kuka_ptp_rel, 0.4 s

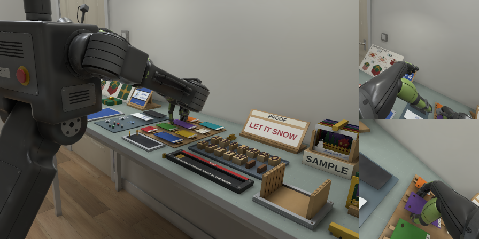R joints 64 21 -75 80 -151 79 -106, 604 -93 841, 2 0 -100, 97 -26 2, 52, tips 15 13 124, 24 80 125, 7 80 125, -10 40 62, -21 40 56. L joints 42 29 -8 135 34 -88 79, 495 152 1175, 51 -69 -51, -86 -43 -26, 96, tips 15 12 123, 21 -106 124, 4 -106 125, -13 -107 122, -28 -104 102. Torso joints 411. Base. Camera -461 -714 1229, 83 48 -30, 51 -86 4

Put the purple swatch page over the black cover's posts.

R: PTP_REL {A1 0.95, A2 0.12, A3 0.37, A4 0.83, A5 0.76, A6 1.58, A7 0.09}
R: GRIP(37.4)
R: SET_index({index_x -0.7, index_y -0.9, index_z 0.4})
R: SET_ring({ring_x -0.9, ring_y 0.9, ring_z -2.0})
R: SET_little({little_x -0.4, little_y 1.9, little_z -3.5})
